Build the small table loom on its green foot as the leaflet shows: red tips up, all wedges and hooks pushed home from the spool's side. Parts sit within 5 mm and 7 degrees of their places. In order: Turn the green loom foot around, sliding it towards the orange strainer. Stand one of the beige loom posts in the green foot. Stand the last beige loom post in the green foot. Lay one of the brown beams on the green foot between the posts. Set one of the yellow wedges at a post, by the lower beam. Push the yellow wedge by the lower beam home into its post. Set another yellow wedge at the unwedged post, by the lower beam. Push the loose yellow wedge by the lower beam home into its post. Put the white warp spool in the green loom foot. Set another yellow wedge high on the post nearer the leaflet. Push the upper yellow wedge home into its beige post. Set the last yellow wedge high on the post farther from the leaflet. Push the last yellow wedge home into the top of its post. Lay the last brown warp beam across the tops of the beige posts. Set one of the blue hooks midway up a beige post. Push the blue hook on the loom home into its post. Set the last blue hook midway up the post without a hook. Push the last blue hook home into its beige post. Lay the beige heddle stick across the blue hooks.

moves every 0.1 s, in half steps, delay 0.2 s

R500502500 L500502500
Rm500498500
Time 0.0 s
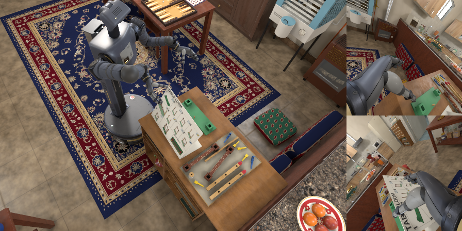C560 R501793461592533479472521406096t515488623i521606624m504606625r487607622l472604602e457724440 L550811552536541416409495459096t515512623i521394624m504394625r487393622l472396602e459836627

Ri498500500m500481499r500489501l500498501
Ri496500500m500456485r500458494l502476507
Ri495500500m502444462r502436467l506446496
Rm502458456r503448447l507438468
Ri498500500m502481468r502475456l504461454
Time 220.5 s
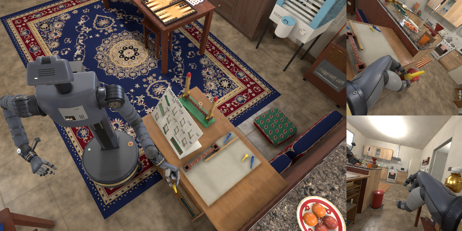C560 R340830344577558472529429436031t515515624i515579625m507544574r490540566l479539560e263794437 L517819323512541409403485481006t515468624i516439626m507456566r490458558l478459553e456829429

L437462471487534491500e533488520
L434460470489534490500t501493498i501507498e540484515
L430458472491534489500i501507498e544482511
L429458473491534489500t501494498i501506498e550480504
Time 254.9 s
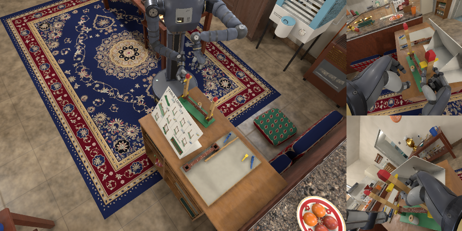C560 R543814505564507424424500435004t515543620i513578626m507545563r490543556l478542551e479832614 L556802521473593475431499572014t515474625i515432626m507456574r490460566l478461559e630753566

Rt500478504i501503500m500499506r500498506l501498505
Rt500483503i501498500m499500506r500499504l501499504
Ri500494500m499500506r500498506l501498504
Rt500496500i500495500m500500505r500499505l500499505
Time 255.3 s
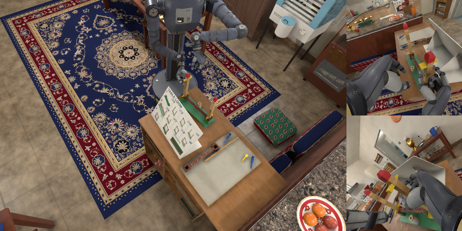C560 R543814505564507424424500435025t515524623i514585625m507544567r490542559l478540552e479832614 L556802521473593475431499572015t515474625i515432626m507456574r490460566l478461559e630753566

R497502499r500498503
R497502497m500500502r500500502
R497502497
R494502501
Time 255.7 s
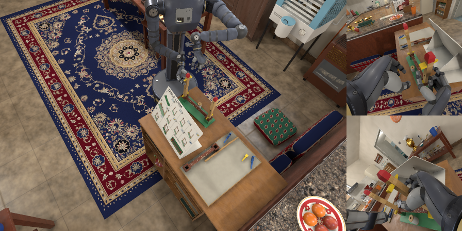C560 R543814505564507424424500435030t515516624i514578625m507544573r490540565l478539559e478832614 L556802521473593475431499572015t515474625i515432626m507456574r490460566l478461559e630753566

R486502508
R480502520e476494515
R473500532
R476500539
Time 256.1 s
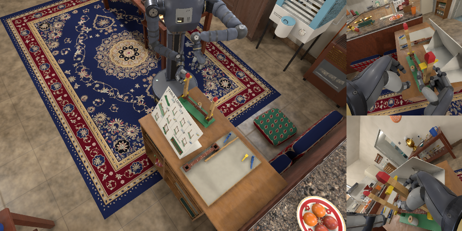C560 R541814506564507424424500435030t514516624i515578625m506544574r490540566l478539560e477833615 L556802521473593475431499572015t515474625i515432626m507456574r490460566l478461559e630753566

R496498544
R499496536497500503500
R461494511494502507500
R420492488491504509500e436494498
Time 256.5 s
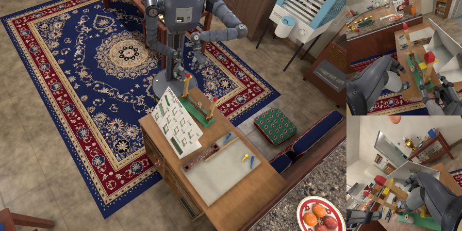C560 R537814514564507424424500435030t514516624i515578625m506544574r490540566l478539560e472831622 L555802521473593475431499572015t515474625i515432626m507456574r490460566l478461559e630753566

R403486474491502509500e422490487
R401482470490502511500e420484483
R404476471491502513500e422478482
R406474472491502515500e423474484
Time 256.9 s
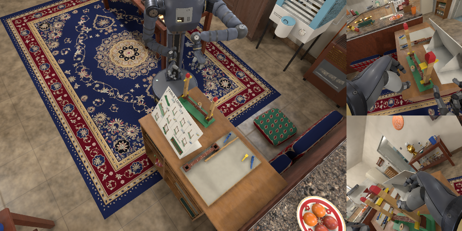C560 R523811513563507422423492437030t514516624i515578625m506544574r490540566l478539560e460830623 L556802521473593475431499572015t515474625i515432626m507456574r490460566l478461559e630753566

R408470476490502516500e422470487
R405468479488502517500e419462490
R405464484486500517500e419456495
R407460487487498519500e440462512
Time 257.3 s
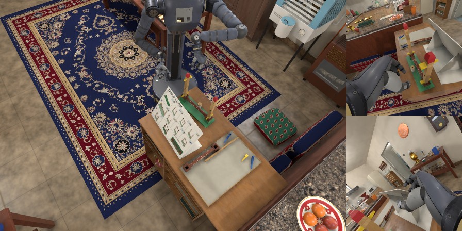C560 R502805507561508421424478439030t514516624i515578625m506544574r490540566l478539560e442824620 L556802521473593475431499572015t515474625i515432626m507456574r490460566l478461559e630753566

R409456493488498523500e462474528
R413452502487498525500e469474534
R415450510484496527500e465468535
R418450517484496529500e466466537
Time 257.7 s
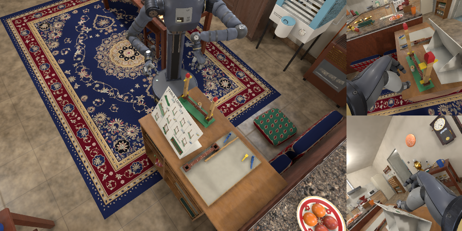C560 R481795504561510421429461441030t514516624i515578625m506544574r490540566l478539560e429817623 L555802521473593475431499572015t515474625i515432626m507456574r490460566l478461559e630753566

R428452526485494531500e476472539
R440454533486492533500e483474540
R452458539486492533500e488478541
R461460544488492532500e493482538
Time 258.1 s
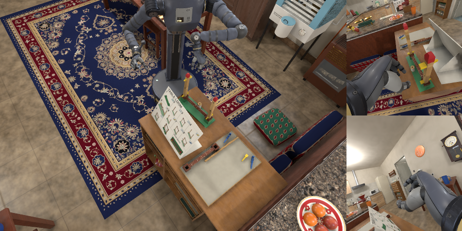C560 R463784508561515423443440443030t515516624i515578625m506544574r490540566l478539560e423810632 L555802521473593475431499572015t515474625i515432626m507456574r490460566l478461559e630753566

R469466547491490533500e499484538
R479468551489488534500e502486534 L500500500
R484474553491488533500e503490531
R490476555492488532500e502488530
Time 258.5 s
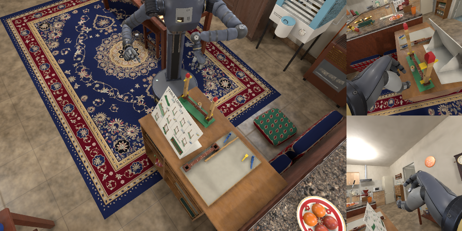C560 R454775517562525425465423446030t515516624i515578625m506544574r490540566l478539560e423807641 L556802521473593475431499572015t515474625i515432626m507456574r490460566l478461559e630753566

R496480554492488532500e502486528
R500484555492488532500e501486526
R503486556495486533500e498484525
R505488555495486533500e500486520
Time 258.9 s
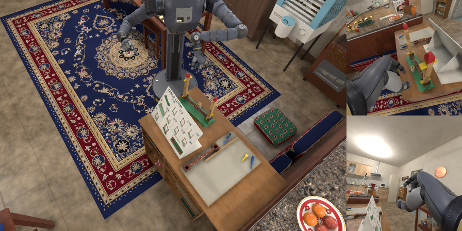C560 R451770530561536429491414449030t515516624i515578625m506544574r490540566l478539560e424805648 L556802521473593475431499572015t515474625i515432626m507456574r490460566l478461559e630753566

R509490553497486532500e501492513
R510492551497486532500e496490511
R511494548499484531500e490482511
R510496537498488525500
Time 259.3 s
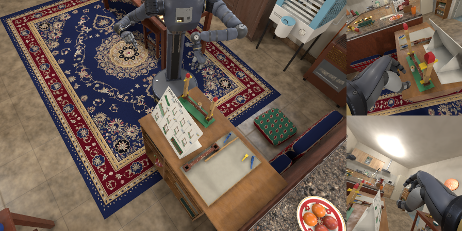C560 R452767542557548433518414453030t515516624i515578625m506544574r490540566l478539560e426803653 L556802521473593475431499572015t515474625i515432626m507456574r490460566l478461559e630753566

R506498519499494512500
hold
hold
R499504498500500500500
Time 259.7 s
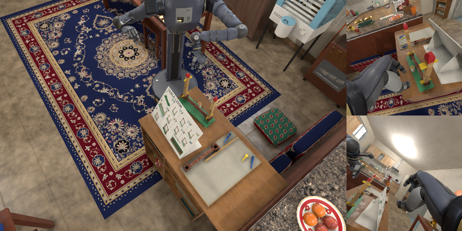C560 R454766550552557437537418456030t515516624i515578625m506544574r490540566l478539560e425801656 L556802522473593475431499572015t515474625i515432626m507456574r490460566l478461559e630753566

hold
B500500501
B500500505
B500500512
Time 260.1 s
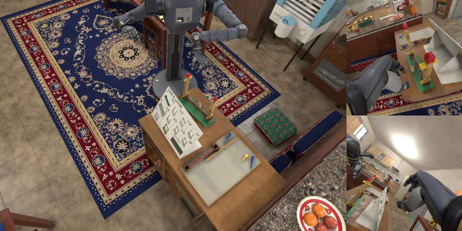C560 R454766550552557437537418456030t515516624i515578625m506544574r490540566l478539560e425801656 L556802521473593475431499572015t515474625i515432626m507456574r490460566l478461559e630753566

B500500521
B500500528
L503502501 B500500534
R502500499 B500500540
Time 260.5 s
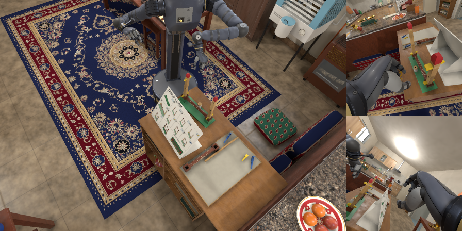C560 R458766547555557439539418458030t515516624i515578625m506544574r490540566l478539560e425801652 L561802523474593473427500569015t515474625i515432626m507456574r490460566l478461559e632753569

B500500547
B500500553
L503502501 B500500558
R503502501500498500500 B500500563
